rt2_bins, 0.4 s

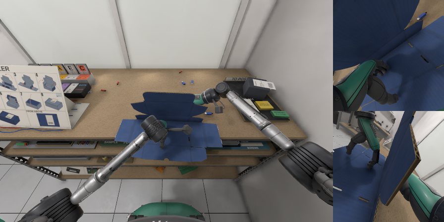R 538 -88 862, 4 26 -97, 16 95 26, 30, tips 57 104 74, 27 143 97, 5 153 102, -18 145 97, -40 123 85. L 406 19 840, -9 0 -100, -100 1 9, 75, tips 15 -4 124, 23 -98 125, 5 -90 124, -12 -90 122, -28 -91 108. Base. Head 0 42. Camera 119 0 1335, 68 0 -73, 0 -100 0

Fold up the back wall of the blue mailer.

0 176 88 102 130 128 91 172 128 128 128 128 128 128 128 128 128 128 128 128 128 128 128 128 128 132 128 128 128 60 128 128 128 126 138 128 128 128 128 128 128 128 128 128 128 128 128 128 128 128
